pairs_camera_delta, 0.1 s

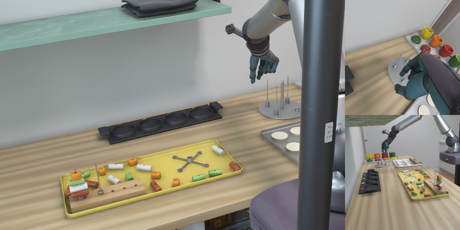R 285 -127 1465, -10 83 55, 65 -37 66, 11, tips 15 29 124, 15 65 125, 6 43 74, -10 40 66, -22 39 59. Base. Camera 1498, -9 -91 -41

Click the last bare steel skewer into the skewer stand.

position x=-59 y=+26 z=-45 rotation rx=+0.4 ry=+4.5 rz=+2.0 grip=-1 thumb thumb_x=+0 thumb_y=+0 thumb_z=+0 index index_x=+0 index_y=-1 index_z=+0 middle middle_x=+0 middle_y=+0 middle_z=+0 ring ring_x=+0 ring_y=+0 ring_z=+0 little little_x=+0 little_y=+0 little_z=+0 | base forward=+0 left=+0 turn_left=+0.0
